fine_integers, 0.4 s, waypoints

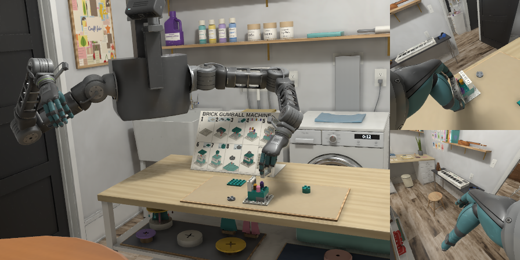R 380 -382 393, 11 41 -91, 97 -26 0, 96, tips 15 -12 123, 21 106 124, 4 106 125, -13 107 122. L 479 316 124, -19 -15 -97, -61 79 0, 39, tips 14 -8 124, 15 -82 125, 7 -43 65, -10 -42 57. Base. Camera 1935 -416 645, -93 29 -21, 31 95 -7
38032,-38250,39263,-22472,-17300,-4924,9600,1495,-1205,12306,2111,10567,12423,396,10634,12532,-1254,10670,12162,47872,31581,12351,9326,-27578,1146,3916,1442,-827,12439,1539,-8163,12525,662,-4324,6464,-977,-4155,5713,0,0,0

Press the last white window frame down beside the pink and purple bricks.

38008,-38259,39279,-22588,-17175,-4901,9600,1492,-1200,12307,2112,10562,12425,393,10631,12533,-1256,10666,12164,50937,29308,11103,11360,-26943,1347,2506,1594,-2325,12355,1573,-6762,12334,662,-4423,6311,-976,-4244,5630,-23,16,2
